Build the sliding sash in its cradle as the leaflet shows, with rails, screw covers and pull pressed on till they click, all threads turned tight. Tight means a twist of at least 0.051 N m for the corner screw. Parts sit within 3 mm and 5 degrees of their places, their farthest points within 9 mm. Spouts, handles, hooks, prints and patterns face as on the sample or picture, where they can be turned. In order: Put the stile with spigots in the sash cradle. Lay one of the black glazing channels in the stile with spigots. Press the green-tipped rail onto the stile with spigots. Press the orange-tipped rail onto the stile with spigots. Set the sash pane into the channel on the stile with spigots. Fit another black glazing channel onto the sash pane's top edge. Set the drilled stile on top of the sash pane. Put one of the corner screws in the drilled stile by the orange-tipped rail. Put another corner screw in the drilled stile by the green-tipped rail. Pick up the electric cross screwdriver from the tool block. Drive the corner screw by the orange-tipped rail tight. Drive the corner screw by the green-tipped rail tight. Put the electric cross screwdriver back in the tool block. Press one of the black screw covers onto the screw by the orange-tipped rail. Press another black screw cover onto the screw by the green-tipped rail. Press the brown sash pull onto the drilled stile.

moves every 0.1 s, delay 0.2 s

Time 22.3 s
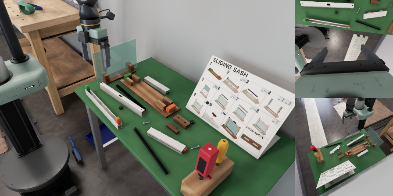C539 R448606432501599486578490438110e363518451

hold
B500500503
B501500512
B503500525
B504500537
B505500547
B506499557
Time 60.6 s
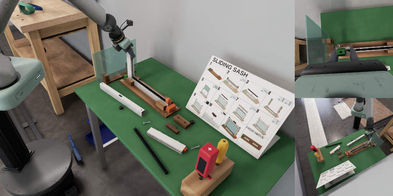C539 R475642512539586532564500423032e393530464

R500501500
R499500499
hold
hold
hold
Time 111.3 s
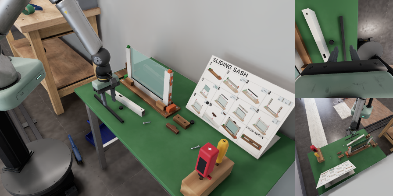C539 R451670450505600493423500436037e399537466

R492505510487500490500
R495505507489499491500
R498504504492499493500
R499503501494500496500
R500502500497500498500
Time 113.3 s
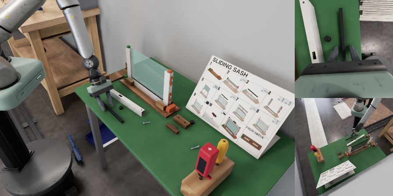C539 R448683454529589465423500436037e397552503

hold
R500500500500500500494
hold
R500500500500500500494
hold
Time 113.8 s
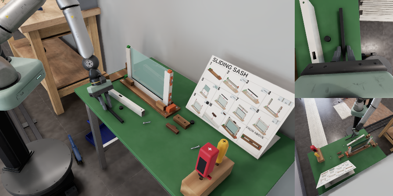C539 R448683454529589465423500436019e397552503

R500500500500500500496
hold
R500500500500500500497
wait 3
R500491501
R502481501
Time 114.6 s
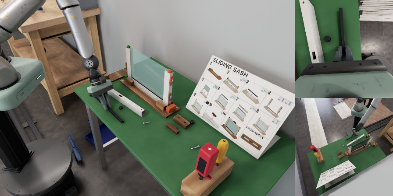C539 R448683454529589465423500436010e397552503

R504473502
R508468504
R512462507
R516458509
R519457511
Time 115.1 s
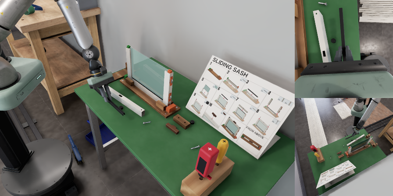C539 R450670456529589465423500436010e391544502

R522459512
R525461513
R527463514
R529464516
R530466517
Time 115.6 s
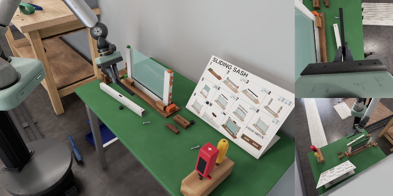C539 R462647463529589465423500436010e381535502

R531468517
R533471517500501500500
R535474519
R536477520
R534483518
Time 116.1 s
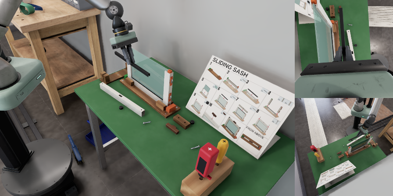C539 R480629472528589465423500437010e382535502

R530490516
R523498513
R515502508
R507503504
R502501501
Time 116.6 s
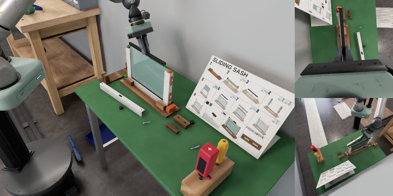C539 R495623481528589465422499437010e391544502

hold
hold
R500503501500499499500
R500507501
R499511501
R500513500
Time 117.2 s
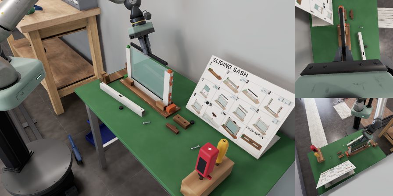C539 R497624482529589465423500436010e393546503

R500511500
R500509500
R500510500
R500512500
R500512499
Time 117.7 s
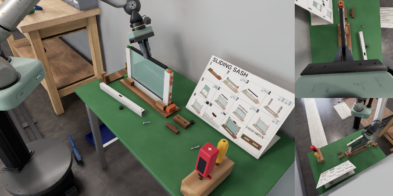C539 R497628482530589465423501436010e393547504

R500513499
hold
hold
R500509499
R500505500
R499502500
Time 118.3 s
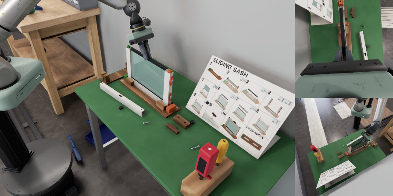C539 R497630482530589465423501436010e394548504

R499500500
hold
hold
R500500501501500500517
hold
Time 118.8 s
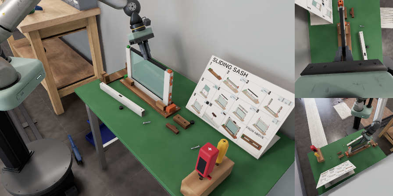C539 R496630482530589465423500436010e393548504

hold
hold
hold
hold
R498489501
R495480501
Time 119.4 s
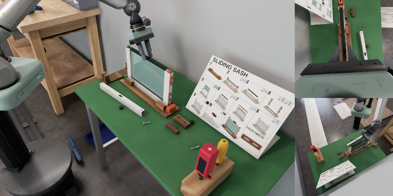C539 R496630482530589465423501436027e394548504

R484481493499499500500
R474491484499497500500
R467507480499497499500
R464524481499497499520
R466535486499497500500
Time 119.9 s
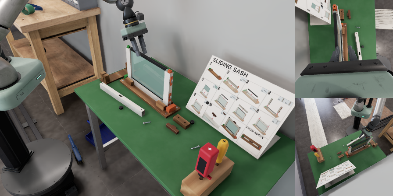C539 R488623478531589466425501434027e387540502

R469540488499498500500
R473544492499498500500
R475546494499498499500
R478547497499499499500
R481547499499499500500
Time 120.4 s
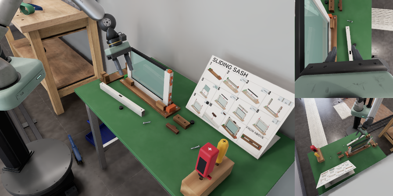C539 R471645471534587466428500430047e381536504

R485545501
R489540502500499500500
R492530503500499500500
R495520502
R498510501500499500500
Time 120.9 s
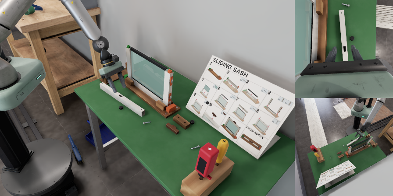C539 R462669471535587465430500429047e387547511

hold
R500499500
hold
hold
hold
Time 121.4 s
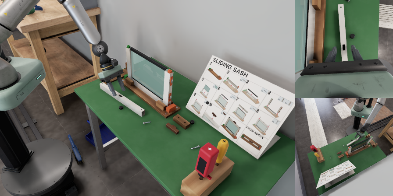C539 R461673471536587465430500428047e388550513

R502509498
R504517497
R504518497
R503515498
R502513497
R502511498
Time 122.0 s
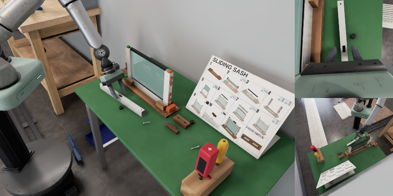C539 R462678470536587465430500428047e392555513

R501506499
hold
hold
R500500500500500500460
R500500500500500500460
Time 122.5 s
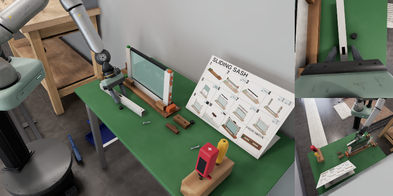C539 R463683469536587465430500428047e395558513

R500500500500500500461
hold
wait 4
R501491500
R502481500
R505472499500501500500
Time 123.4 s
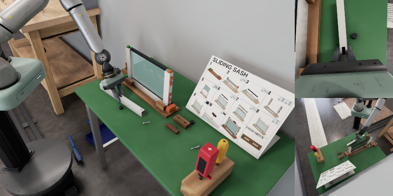C539 R463683469536587465430500428021e395558513

R508465499
R512458500500501499500
R514455501500502499500
R516454501
R518454503499501500500
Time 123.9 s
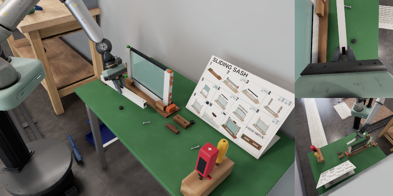C539 R467666469536587465430500429021e389548510

R519455505499502500500
R520456507500502500500
R522457507
R523458508500502500500
R525460511
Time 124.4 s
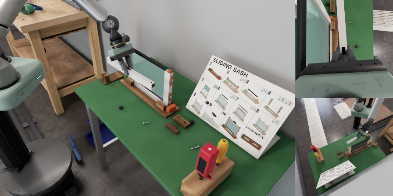C539 R477641471534587464427500432021e383539506

R527463514500502499500
R528473515500503499500
R527484514
R520497511499502500500
R512505506
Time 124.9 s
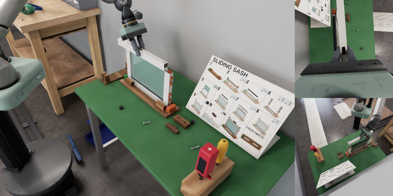C539 R491621478532587462424500435021e386540503

R506505504
R502501501
hold
hold
R499503500501500500500
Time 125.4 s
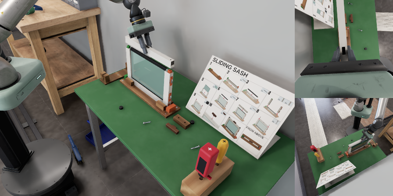C539 R497622481532586461423500436021e391546504

R499507501
R500510501
R499512500
R499511499
R500508500
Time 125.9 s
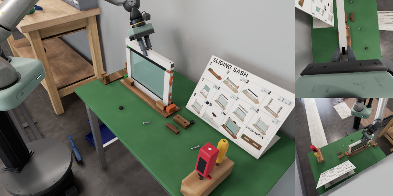C539 R497625482532587462423500436021e392547505

R500509500
R500512500
R500512499
R501514499501500500500
R501515499
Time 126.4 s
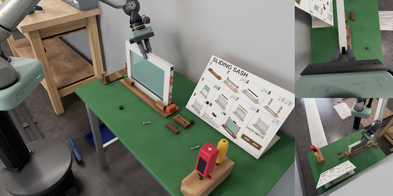C539 R497628481532587462423501436021e393548505

R501514499
R500510500
R500505500
R500503500
R500501500
R500500500
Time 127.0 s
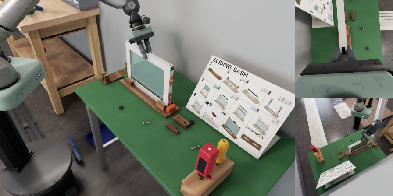C539 R497628481532587462423501436021e393548505

hold
hold
R500501500500500500516
hold
hold
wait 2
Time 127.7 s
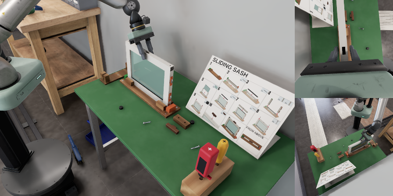C539 R497628481532587462423501436037e393548505

hold
R500490500
R500479500
R500475497500497500500
R501477493500493499500
R501482486499489497500
R500489481499485495500
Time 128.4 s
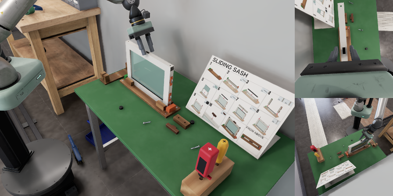C539 R497621481533587463424501435037e391545504

R498497478499483495500
R496503475498483495500
R495510473498483495500
R494515472499483495500
R492520470499483495500
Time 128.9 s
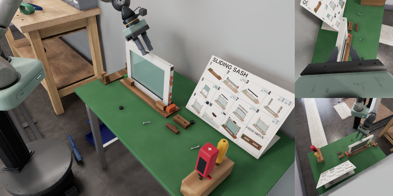C539 R497617470549582472445505417037e385533493

R491524471499483495500
R492526473499484495500
R493526474498486495500
R493529475498486495500
R493534475499485496500
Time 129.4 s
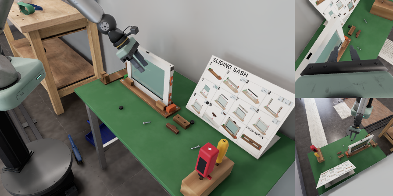C539 R492628454563576488475506403037e386526470

R494537473500485496500e515518435
R495540474499484496500e515525439
R496543476499484495500e515531441
R497544477500485495500
R498542479500486496500
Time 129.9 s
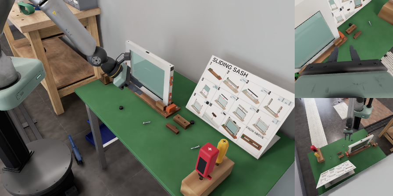C539 R489645441570571504501504400037e393533437

R500539482499488496500
R501532487499490497500
R501523491499492498500
R500514494499495499500
R500507498
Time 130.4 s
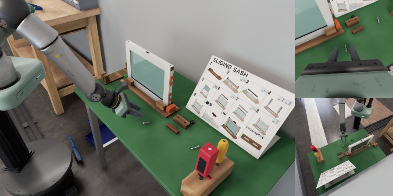C539 R489669430573565523529501404037e399554411

hold
hold
R503508502
R507516503500499500500
R508517503
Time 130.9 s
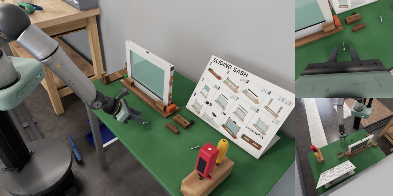C539 R489673428572564525533500406037e399558407

R506514502
R505512502
R504510502
R502505501
hold
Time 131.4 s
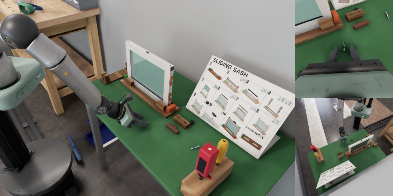C539 R492680430572564526534500406037e404566408

R500500499
R500500499500500500492
hold
R500500500
R500500500500500500492
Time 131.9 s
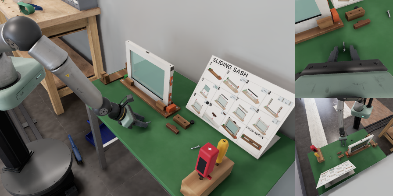C539 R493682430572564526534500406037e404567408

R500500500
R500500500500500500492
hold
R500500500500500500495
hold
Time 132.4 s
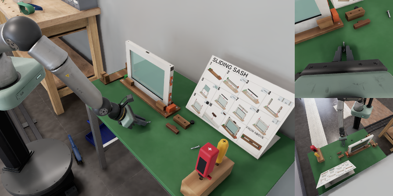C539 R493682430572564526534500406013e404567408

R500500500500500500497
hold
R500500500500500500497
R500500500500500500497
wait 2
R500490500499499500500
R501480501497498499500
R502475501493496499497
R503473502489494499500
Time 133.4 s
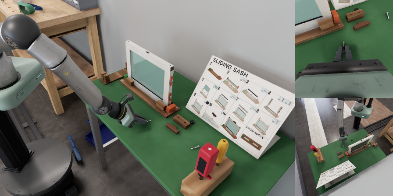C539 R493679430572565526535498406009e404566408

R503469503486493499500
R504467504484491499500
R505467505484491499500
R506467505484491499500
R507468506484490499500
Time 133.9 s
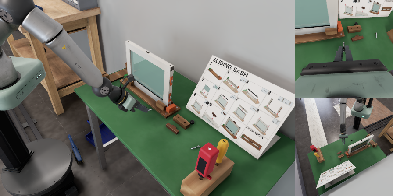C539 R495663431570569519547475415009e401551418

R507469505484490500500
R507469506484490500500
R507470507484490500500
R508472508485490501500
R509473508485490501500
